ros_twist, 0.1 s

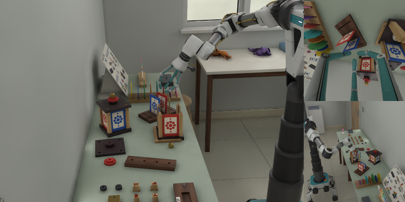R 572 -343 185, 49 -19 -85, 42 91 4, 23, tips 0 -18 199, 16 9 200, -15 9 200. Base. Camera 708 1389 872, -4 -92 -40, -100 5 -3

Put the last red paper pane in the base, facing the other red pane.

twist: {linear: {x: -0.008, y: -0.062, z: -0.019}, angular: {x: 0.02, y: 0.02, z: -0.70}}
gripper: {position: 0.024}
thumb: {thumb_x: 0.000, thumb_y: 0.000, thumb_z: 0.000}
index: {index_x: 0.000, index_y: 0.000, index_z: 0.000}
middle: {middle_x: 0.000, middle_y: 0.000, middle_z: 0.000}
cmd_vel: {linear: {x: 0.000, y: 0.000}, angular: {z: 0.00}}
